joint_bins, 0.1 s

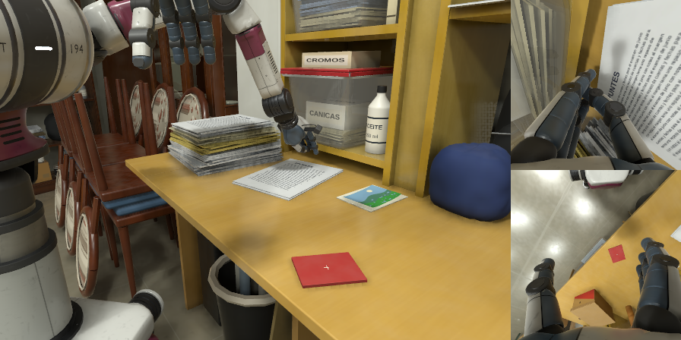R joints 158 20 51 107 -38 -71 -33, 453 -88 368, 0 0 -100, 0 100 0, 126, tips 0 -75 145, 23 74 147, 0 74 147, -23 74 147. L joints 124 25 -15 89 53 21 -23, 591 612 58, 35 56 -75, -35 -66 -66, 0, tips 0 -16 141, 23 -9 155, 0 -29 158, -23 -9 155. Torso joints 182. Camera 631 -498 362, -18 93 -32, 98 18 -2

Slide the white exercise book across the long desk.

128 128 128 128 128 128 128 255 128 128 128 128 128 128 128 128 128 128 128 128 126 127 128 125 129 127 127 0 128 128 128 128 128 128 128 128 128 128 128 128 128
